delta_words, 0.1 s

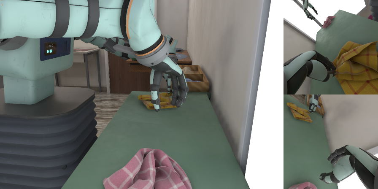R 53 154 439, -1 100 0, 80 1 60, 39, tips 13 14 105, 18 65 105, 4 65 105. L 112 245 856, 0 100 1, -13 -1 99, 0, tips 11 -38 102, 18 -47 105, 3 -44 104. Base. Camera 297, 0 29 96, 100 1 0

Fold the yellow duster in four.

R right 0t500499500i500500500m500501500 L up 2 away 15 tipaway 1 ccw 2t503493497i499507498m500501500 B500500500
